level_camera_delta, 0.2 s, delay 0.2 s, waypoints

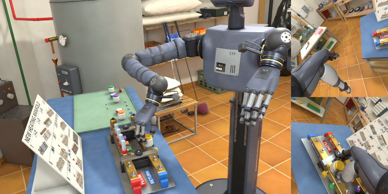R -35 575 972, 0 100 -1, -69 -1 -73, 31, tips 14 23 124, 24 69 125, 6 69 125, -10 43 56, -22 42 51. L 291 375 738, 0 100 0, 70 0 71, 96, tips 15 12 123, 21 -106 124, 4 -106 125, -13 -107 122, -28 -104 102. Base. Camera 682, -3 38 93, 100 8 0

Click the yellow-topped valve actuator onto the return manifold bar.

R500499500501500500502t500498500i500502500m500502500r500500500l500500500 L500500501 B500500500
